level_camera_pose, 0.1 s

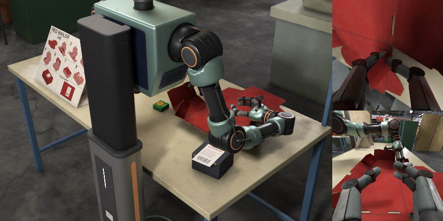R 271 916 1523, -65 7 75, 75 -10 66, 26, tips 0 -23 146, 12 20 146, -12 21 147. L 189 1018 1746, 48 85 -21, -58 48 66, 0, tips 0 3 142, 12 -8 147, -12 -10 148. Base. Camera 1048, -1 52 85, 100 3 0
R568729631435507575575490566026t500500500i500500500m500500500 L547755687548585479442548566000t500500500i500500500m500500500 B500500500

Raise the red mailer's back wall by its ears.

R568729631435507575575490566027i500502501m500501500 L547757686547586479442548565000t500483491i500523488m500527485
